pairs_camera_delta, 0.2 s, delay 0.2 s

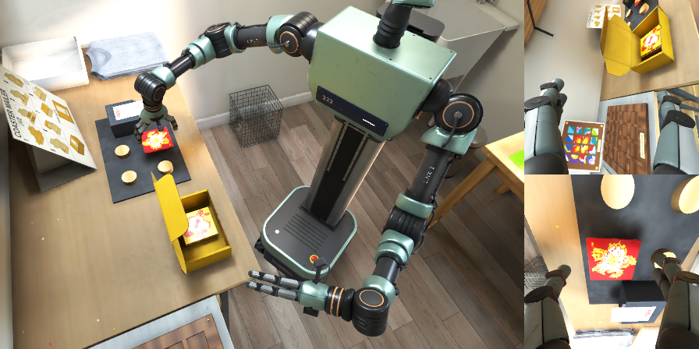R -385 -154 1198, -19 48 86, -86 35 -38, 119, tips 0 -68 146, 12 67 147, -12 68 147. L 10 249 764, -90 -13 42, 37 31 88, 126, tips 0 75 145, 12 -74 147, -12 -74 146. Base. Camera 1028, 7 -57 -82

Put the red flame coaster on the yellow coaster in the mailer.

R: position x=-21 y=-21 z=+14 rotation rx=+1.6 ry=+5.5 rz=+3.8 grip=-1 thumb thumb_x=+0 thumb_y=+0 thumb_z=+0 index index_x=+0 index_y=+0 index_z=+0 middle middle_x=+0 middle_y=+0 middle_z=+0 | L: position x=+0 y=+0 z=+0 rotation rx=+0.0 ry=-0.1 rz=+0.1 grip=-1 thumb thumb_x=+0 thumb_y=+0 thumb_z=+1 index index_x=+0 index_y=+0 index_z=+0 middle middle_x=+0 middle_y=+0 middle_z=+0 | base forward=+0 left=+0 turn_left=+0.0
